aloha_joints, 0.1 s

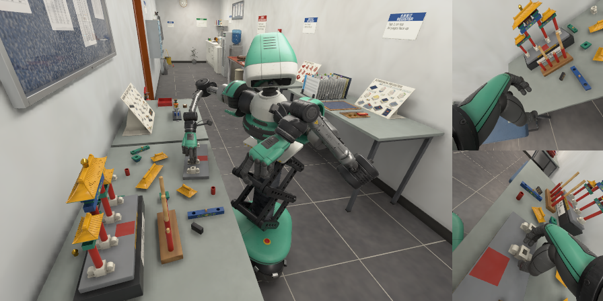R joints 90 96 -97 139 83 -41 -11, 367 -221 56, 3 -1 -100, 61 79 1, 41, tips 15 19 124, 24 75 126, 7 75 126, -10 40 62, -22 40 57. L joints 65 63 -18 111 78 -97 13, 499 304 295, 0 0 -100, -94 33 0, 46, tips 15 -16 124, 24 -77 126, 6 -78 125, -10 -40 66, -21 -39 59. Torso joints 195. Base. Camera 920 605 672, -60 -63 -50, -73 68 3
[1.143, 1.100, -0.311, 1.938, 1.353, -1.686, 0.230, 0.48, 0.015, -0.016, 0.124, 0.024, -0.077, 0.126, 0.006, -0.078, 0.125, -0.010, -0.040, 0.066, -0.021, -0.039, 0.059, 1.570, 1.675, -1.684, 2.430, 1.448, -0.711, -0.198, 0.43, 0.015, 0.019, 0.124, 0.024, 0.075, 0.126, 0.007, 0.075, 0.126, -0.010, 0.040, 0.062, -0.022, 0.040, 0.057, 0.195, 0.000, 0.000, 0.000]

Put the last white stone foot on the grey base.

[1.144, 1.100, -0.312, 1.938, 1.352, -1.686, 0.230, 0.49, 0.015, -0.016, 0.124, 0.024, -0.077, 0.126, 0.006, -0.078, 0.125, -0.010, -0.040, 0.066, -0.021, -0.039, 0.059, 1.625, 1.715, -1.598, 2.427, 1.563, -0.803, -0.208, 0.49, 0.015, 0.016, 0.124, 0.024, 0.078, 0.125, 0.007, 0.078, 0.125, -0.010, 0.040, 0.063, -0.021, 0.039, 0.059, 0.195, 0.000, 0.000, 0.000]
